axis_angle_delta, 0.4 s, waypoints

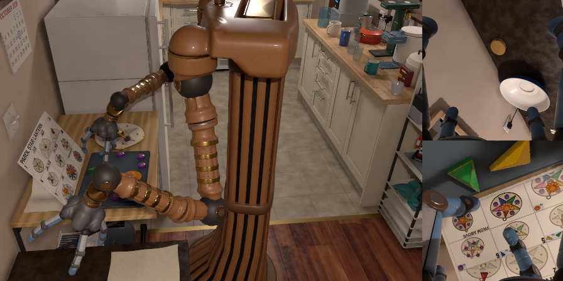R 608 3 135, 46 22 -86, 64 59 50, 59, tips 0 -39 179, 143 0 160, -1 39 179, -146 0 157. L 413 626 246, 52 13 -85, -69 -53 -50, 195, tips 0 110 179, 110 0 179, 0 -110 179, -110 0 179. Base. Camera -168 1426 1192, 13 -83 -55, -99 -16 0

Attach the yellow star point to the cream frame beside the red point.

right position: -1.0 5.5 -4.3; rotation: -0.07 0.88 -0.46 29.0; gripper: 5.9; thumb: 0.0 0.1 0.0; index: 0.4 0.0 -0.3; middle: 0.0 -0.1 0.0
left position: 0.1 0.1 -0.1; ring: 0.0 0.0 0.0
base: 0.0 0.0 0.0
